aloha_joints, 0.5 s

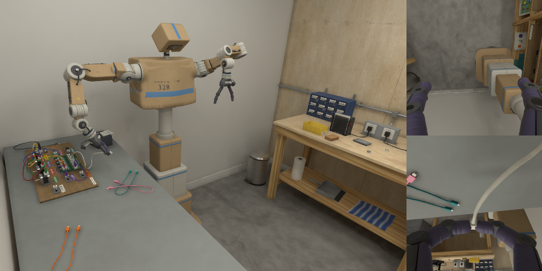R joints -30 99 -27 96 -24 37 -70, 194 -464 117, 5 56 -82, -99 15 5, 4, tips 0 -12 129, 0 9 130. L joints 130 40 -104 124 -83 32 -99, 314 262 379, 0 0 -100, 0 -100 0, 126, tips 0 75 146, 0 -74 147. Torso joints 718. Base. Camera 1573 -857 814, -73 56 -38, 59 81 6
[2.266, 0.703, -1.822, 2.159, -1.457, 0.550, -1.720, 1.00, 0.000, 0.075, 0.146, 0.000, -0.074, 0.147, -0.521, 1.730, -0.468, 1.669, -0.418, 0.639, -1.214, 0.03, 0.000, -0.012, 0.129, 0.000, 0.009, 0.130, 0.718, 0.000, 0.000, 0.000]

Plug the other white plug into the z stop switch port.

[2.267, 0.705, -1.821, 2.161, -1.457, 0.551, -1.718, 1.00, 0.000, 0.075, 0.146, 0.000, -0.074, 0.147, -0.402, 1.997, -0.650, 1.585, -0.363, 0.824, -1.317, 0.00, 0.000, 0.003, 0.120, 0.000, -0.015, 0.110, 0.718, 0.000, 0.000, 0.000]
